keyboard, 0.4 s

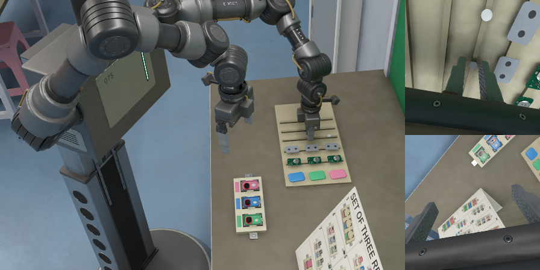R -15 928 995, 0 100 0, 52 0 85, 110. L 231 1319 1379, 0 100 0, -1 0 -100, 21. Camera 1349, -7 68 73, 99 11 0

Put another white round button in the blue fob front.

L> x10
